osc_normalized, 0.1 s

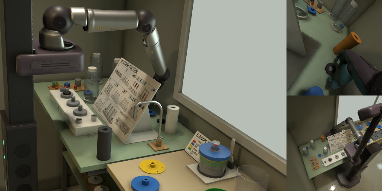R 592 180 22, 0 0 -100, 9 100 0, 38, tips 15 10 114, 15 83 115, 6 43 74, -10 40 66, -21 39 59. Base. Camera -294 -1384 744, 45 82 -35, 89 -45 8

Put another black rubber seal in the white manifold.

[0.000, 0.000, -0.012, 0.000, 0.000, 0.000, 0.20, 0.000, 0.000, 0.000, 0.000, 0.000, 0.000, 0.000, 0.000, 0.000, 0.000, 0.000, 0.000, 0.000, 0.000, 0.000, 0.000, 0.000, 0.000]
